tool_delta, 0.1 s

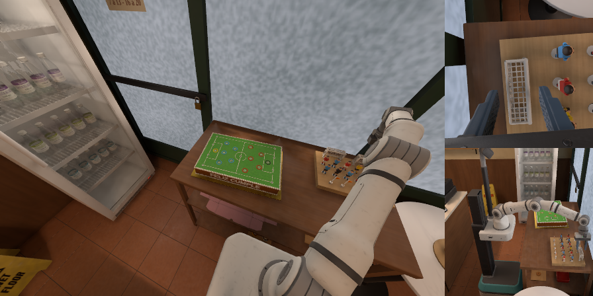R 760 566 491, 22 97 -9, -34 -1 -94, 47. Base. Camera 679, 0 73 69, 100 0 0

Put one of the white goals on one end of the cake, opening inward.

R502499504501500501500 B500500500
